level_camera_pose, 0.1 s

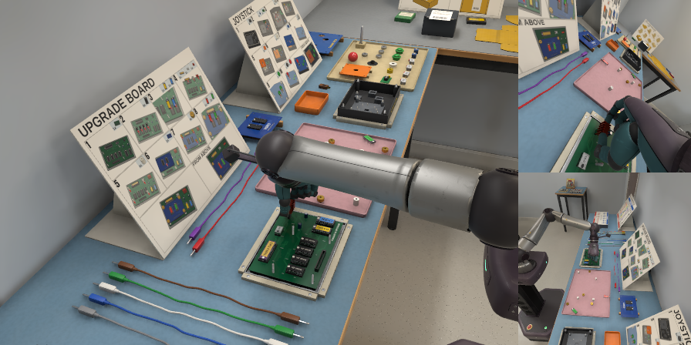R 48 654 805, 0 100 0, 36 0 93, 9, tips 18 30 106, 18 63 108, 6 45 63, -10 43 56, -22 42 51. Base. Camera 693, -2 57 82, 100 3 0
R512663451500600500536500593009t500500500i500500500m500500500r500500500l500500500 B500500500

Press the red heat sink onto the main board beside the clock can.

R512664451500600500536500593000t500505498i501493496m500499500r499500500
